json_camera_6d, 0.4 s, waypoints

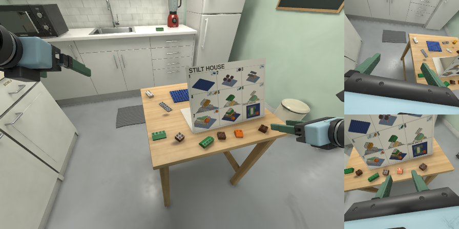R 363 35 419, -20 -5 98, 97 -18 19, 52. L -289 -113 342, -1 -1 100, 100 -3 1, 110. Base. Camera 478, 0 -74 -67
{"right": {"position": [0.363, 0.035, 0.419], "rotation": [-0.165, -0.983, -0.082, 0.966, -0.178, 0.187], "gripper": 0.052}, "left": {"position": [-0.289, -0.113, 0.342], "rotation": [-0.029, -1.000, -0.011, 1.000, -0.029, 0.010], "gripper": 0.110}, "base": [0.000, 0.000, 0.000]}

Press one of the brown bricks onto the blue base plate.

{"right": {"position": [0.405, 0.020, 0.494], "rotation": [0.119, -0.992, 0.041, 0.983, 0.112, -0.147], "gripper": 0.052}, "left": {"position": [-0.288, -0.116, 0.343], "rotation": [-0.046, -0.999, 0.005, 0.998, -0.046, 0.042], "gripper": 0.110}, "base": [0.000, 0.000, 0.000]}
